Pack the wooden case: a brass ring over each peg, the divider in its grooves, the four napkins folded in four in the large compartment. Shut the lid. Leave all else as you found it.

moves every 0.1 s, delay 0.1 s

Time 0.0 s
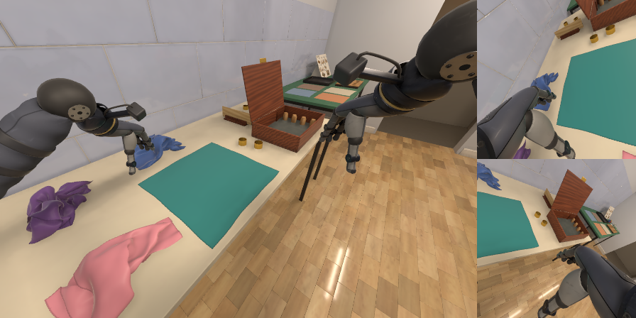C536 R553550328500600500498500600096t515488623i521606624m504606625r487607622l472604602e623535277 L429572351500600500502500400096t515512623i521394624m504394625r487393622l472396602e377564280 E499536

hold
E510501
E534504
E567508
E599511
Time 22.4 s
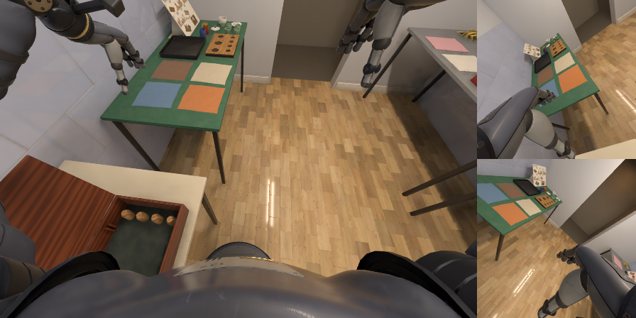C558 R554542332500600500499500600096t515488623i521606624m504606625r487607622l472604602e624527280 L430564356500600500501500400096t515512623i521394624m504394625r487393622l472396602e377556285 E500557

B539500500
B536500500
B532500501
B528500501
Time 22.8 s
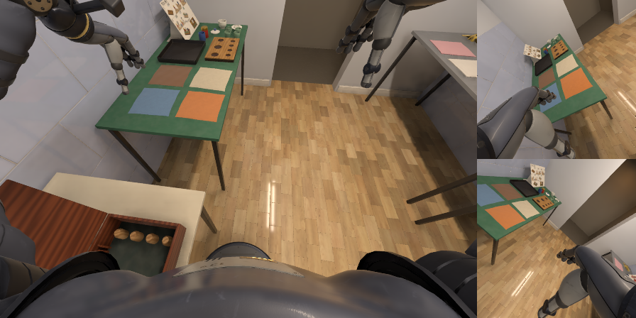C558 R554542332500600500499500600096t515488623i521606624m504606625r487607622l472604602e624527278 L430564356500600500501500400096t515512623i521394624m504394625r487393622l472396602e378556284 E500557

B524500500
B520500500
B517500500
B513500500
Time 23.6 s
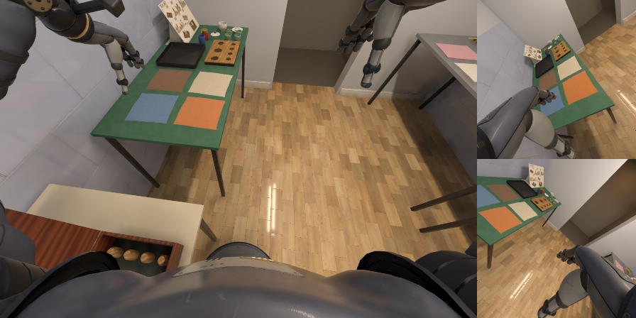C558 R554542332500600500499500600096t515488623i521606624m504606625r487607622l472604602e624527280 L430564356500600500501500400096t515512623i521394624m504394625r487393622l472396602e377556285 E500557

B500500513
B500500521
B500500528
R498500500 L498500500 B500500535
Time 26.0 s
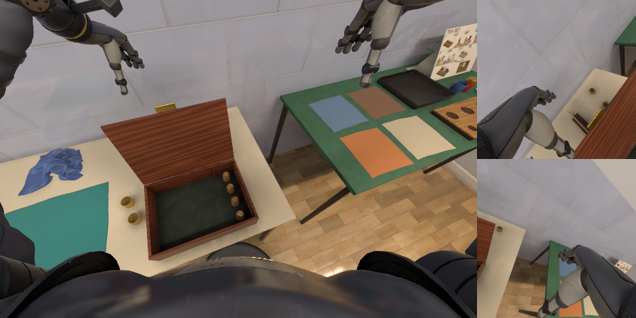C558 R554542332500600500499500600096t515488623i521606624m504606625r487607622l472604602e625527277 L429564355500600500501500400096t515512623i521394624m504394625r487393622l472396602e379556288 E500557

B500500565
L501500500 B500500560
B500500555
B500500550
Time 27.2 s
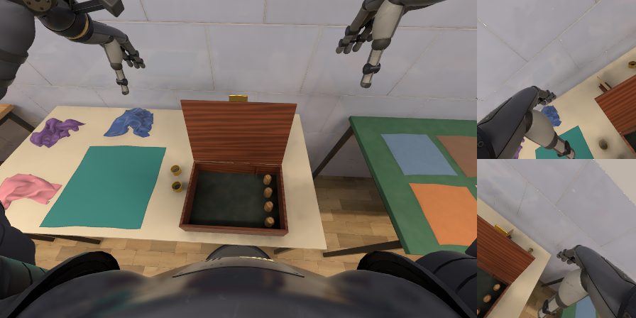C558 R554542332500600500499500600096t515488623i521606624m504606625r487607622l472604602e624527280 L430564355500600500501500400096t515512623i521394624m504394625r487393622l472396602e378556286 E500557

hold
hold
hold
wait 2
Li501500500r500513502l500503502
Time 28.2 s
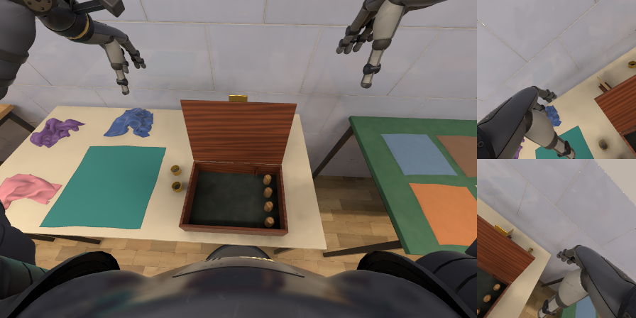C558 R554542331500600500499500600096t515488623i521606624m504606625r487607622l472604602e624527280 L430564356500600500501500400096t515512623i523395624m505394625r488451601l476441604e377556286 E500557

Ll501508468
Lr500500492l500499486
Lt500499500
L500504497500501500500r500500498l501500498
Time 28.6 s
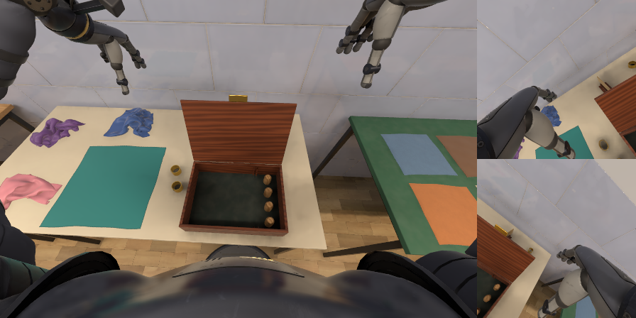C558 R554542331500600500499500600096t515488623i521606624m504606625r487607622l472604602e624527280 L430564356500600500501500400096t515512623i523394624m506394625r490460568l478461563e378556286 E500557

L499509492500503500500i501502501m500502500l501500499
L498517485500506500500t500499501
L497524479500508500500t500498501i500503501m500503500
L497529475500509500500
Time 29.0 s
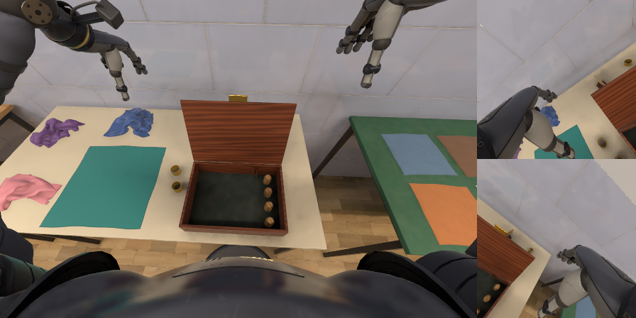C558 R554542331500600500499500600096t515488623i521606624m504606625r487607622l472604602e624527280 L430568352500600500496500400096t515511623i524396625m506395625r490460566l479461560e375558281 E500557

L498531474500510500500
L498531473500510499500t500495501i500502500m500503500
L498531474500510499500t500499500i501500500m500501500
L498532475499510500500t500495501i500502500m500503500
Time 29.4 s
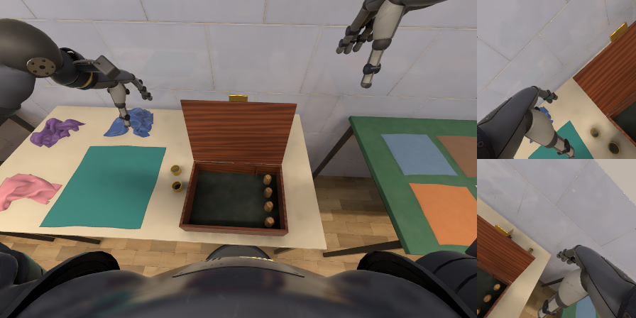C558 R554542331500600500499500600096t515488623i521606624m504606625r487607622l472604602e624527280 L429581341500600500482500402095t515508624i524399626m506398625r490460566l479461560e368560266 E500557

L498532476499510500500t500483503i499509502m500509501r500500498l500500498
L499534480500510500500t500497500i500504500m500505500r501500500l500499500
L501536484500509500500t500493501i500503501m500504500r500500499l500500499
L503538489500509500500t500510498i500495499m500500499r500500501l500500501
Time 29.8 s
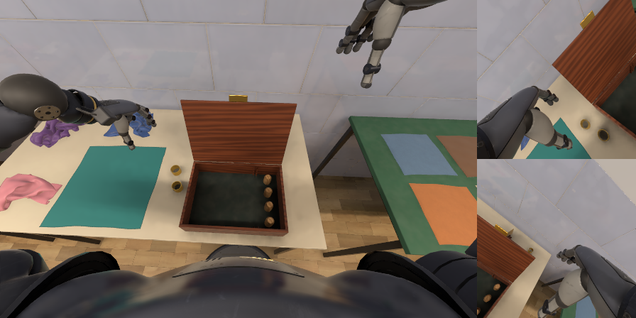C558 R554542332500600500499500600096t515488623i521606624m504606625r487607622l472604602e624527280 L428598330499600500465500406078t515498626i523405626m506405626r490460565l479461559e363556250 E500557

L504539493500509499500t500502499i500501499m500502500
L504540495500509499500i500501499m500503500
L504540495500508500500t500499499i500503499m500504500
L505540495500508500500t500498499i500503500
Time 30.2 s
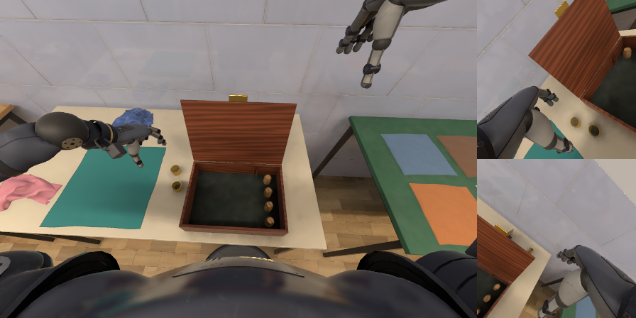C558 R554542331500600500499500600096t515488623i521606624m504606625r487607622l472604602e624527280 L430615327500600500452500412080t515501625i523405626m506407625r490460566l478461560e363559248 E500557

L505540495500508500500t500497500i500504500m501504500
L504540495500507500500t500496500i500505500
L503540496500506500500t500495500m500503500
L502541498500504500500i500504500
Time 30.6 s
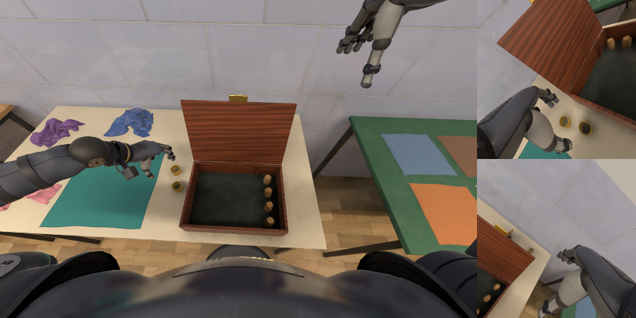C558 R554542331500600500499500600096t515488623i521606624m504606625r487607622l472604602e624527280 L432631325500600500444500417073t515498625i523409626m507411625r490460566l478461560e364563250 E500557

L501541499500502500500t500496500m500503500e505517507
L501540499501501500500t500484500i500509500m500509499r500499498l500500498e505516506
L500538500t500498500i500502500m500502500r500500501l501500500
L500531499m500499500r500500501
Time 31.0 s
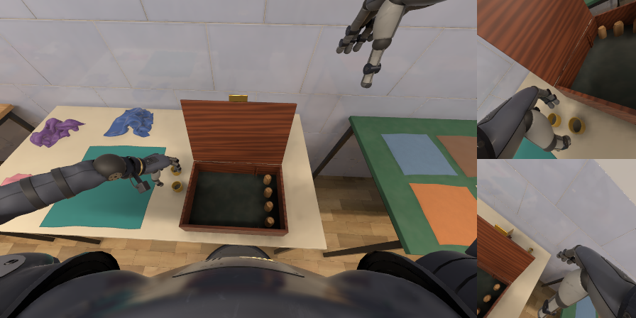C558 R554542331500600500499500600096t515488623i521606624m504606625r487607622l472604602e624527280 L433649324500600500440500420060t515490625i523415626m506416625r490460565l478461559e366571252 E500557

L500521500l500500501
L500511500500500500500
hold
L500500500
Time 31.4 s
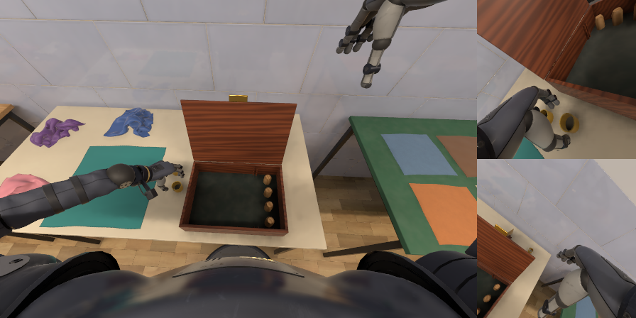C558 R554542331500600500499500600096t515488623i521606624m504606625r487607622l472604602e624527280 L432659324500600500440500420062t515492625i523415625m506415625r490460566l478461560e368576253 E500557

hold
L500500500t500499500i500501500
L500502500
L500505500t500498500m500501500
L500509500t500496500i500501500m500502500r500500499
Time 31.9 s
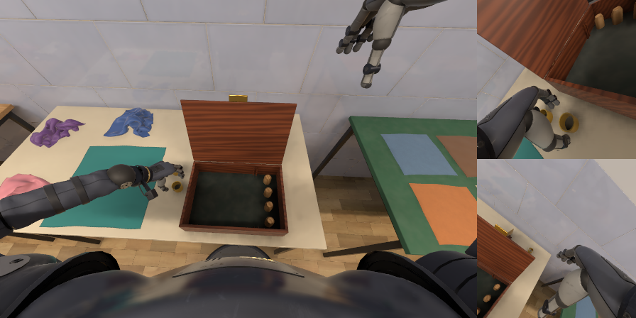C558 R554542331500600500499500600096t515488623i521606624m504606625r487607622l472604602e624527280 L432661324500600500440500420061t515491624i523415625m506415625r490460566l478461560e368577254 E500557

L500513500t500499500m500501500r500500499
L501515500t500495500i500503500m500502500
L500516500t499500500i500501500m500501500r500500501
L500513500t500497500i500501500m500502500r500500501
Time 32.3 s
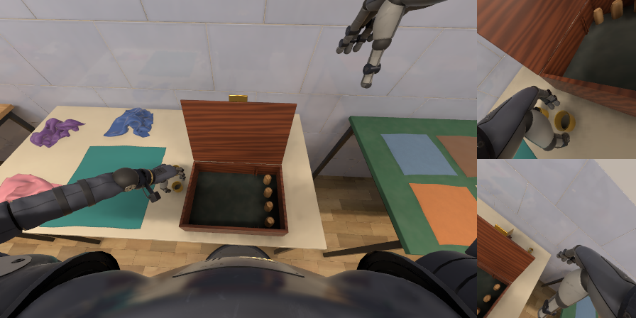C558 R554542331500600500499500600096t515488623i521606624m504606625r487607622l472604602e624527280 L433667324500600500440500420055t515487625i523417625m506417625r490460566l478461560e369580254 E500557

L500509500t500501500m500501500
L500505500t500501500
hold
hold
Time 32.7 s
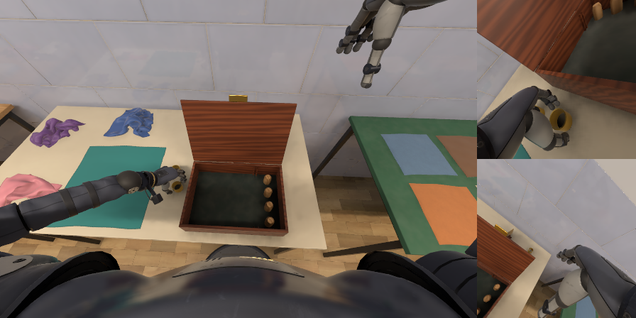C558 R554542331500600500499500600096t515488623i521606624m504606625r487607622l472604602e624527280 L433670324500600500440500420055t515488625i523417625m506418625r490460566l478461560e370582255 E500557

Lt500499500i500501500m500501500
Lt500495500i500505500m500505500
hold
Lt500496500i500505500m500505500
Lt500496500i500505500m500505500
Lt500496500i500505500m500505500
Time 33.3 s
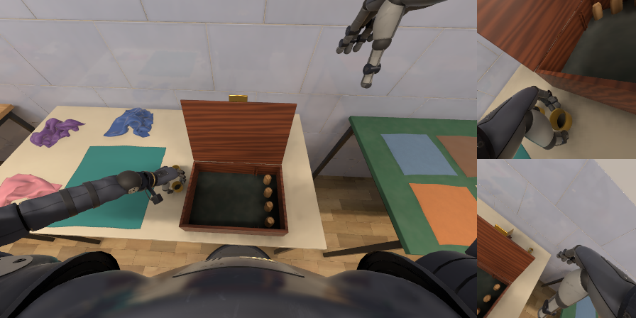C558 R554542331500600500499500600096t515488623i521606624m504606625r487607622l472604602e624527280 L433670324500600500440500420045t515483625i523423626m506424625r490460566l478461560e370582255 E500557

Lt500496500i500505500m500505500
Lt500496500i500505500m500502500
Lt500501500i500505500m500499500
Lt500497499i500501499m500502499
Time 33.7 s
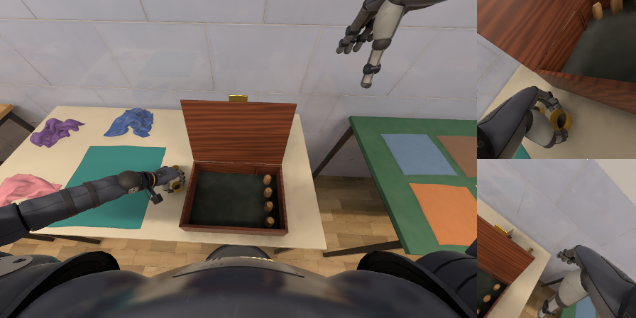C558 R554542331500600500499500600096t515488623i521606624m504606625r487607622l472604602e624527280 L433670324500600500440500420038t515481625i523428626m506427625r490460566l478461560e370582255 E500557

Lt501490498i500504499m500505499r500500498l501500498
Lt501484497i500505498m500507498r500500497
Lt501487498i499506499r500500497l501500497
Lt501487498r500500497
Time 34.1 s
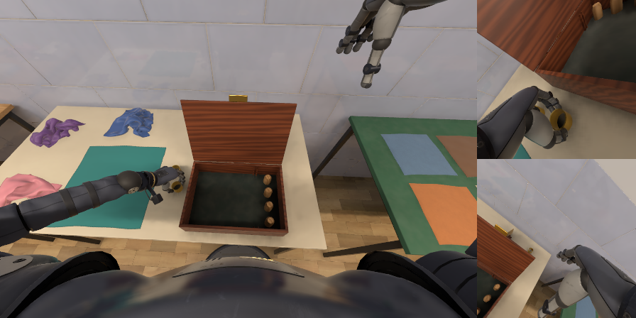C558 R554542331500600500499500600096t515488623i521606624m504606625r487607622l472604602e624527280 L433670324500600500440500420036t515480624i524429625m506428625r490460565l479461558e370582255 E500557

Li499506499r500500497l501500497
Lr500500497
Lt500486497i499507499m500507498r500500497l500500498
Lr500500497l500500498
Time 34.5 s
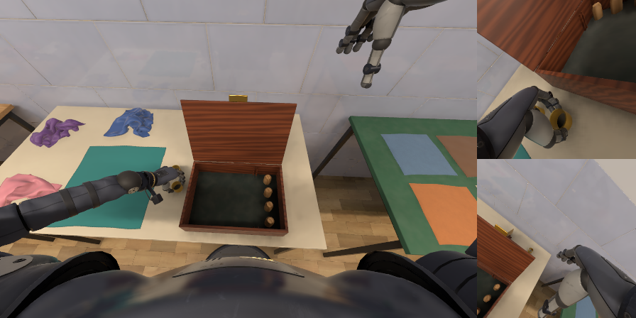C558 R554542331500600500499500600096t515488623i521606624m504606625r487607622l472604602e624527280 L433670324500600500440500420036t516479624i524429625m506428625r490460561l479461555e370582255 E500557

L500495500l500500498
L500487500t501485497r500499498l500499498
L499475500m500508498
L499464499t501484497i499508498l500499499
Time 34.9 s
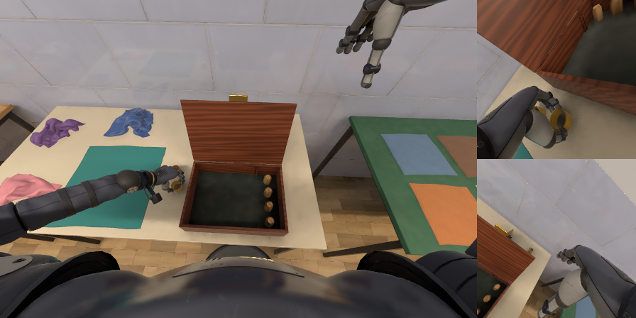C558 R554542331500600500499500600096t515488623i521606624m504606625r487607622l472604602e624527280 L433667324500600500440500420036t515479624i523429625m506428625r491460558l479461553e369581254 E500557

L500458499t501483496m500509498r499499499l500499499
L500457499
L504462498r499499499l500499499
L511468496500501500500r500499499
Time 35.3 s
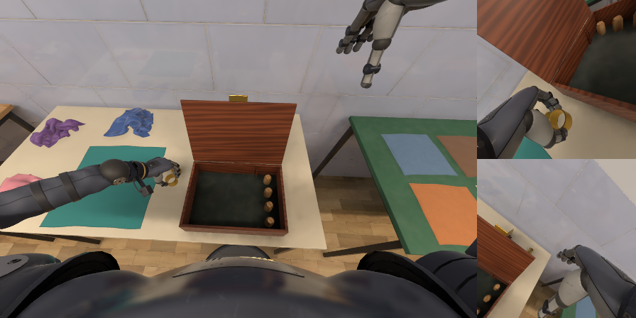C558 R554542331500600500499500600096t515488623i521606624m504606625r487607622l472604602e624527280 L432650324500600500440500420035t515479624i523429625m507428625r490459557l478459551e366571252 E500557

L521478492500502500500
L530488488
L537495486499502500500
L540498484499503500500
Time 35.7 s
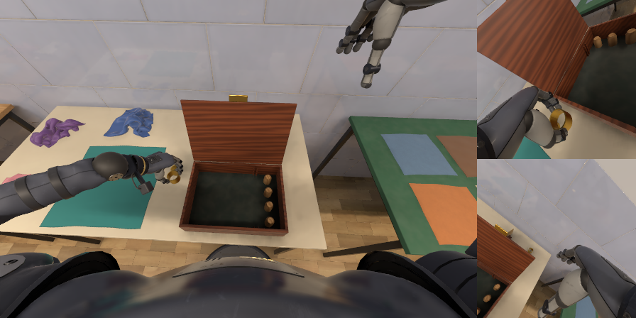C558 R554542331500600500499500600096t515488623i521606624m504606625r487607622l472604602e624527280 L441640321500600500439500421035t515479624i523429625m507428625r490458556l478459551e366570253 E500557

L542500484500503500500e513525517
L542500484500503500500
L542499484500503500500
L541500483500503500500
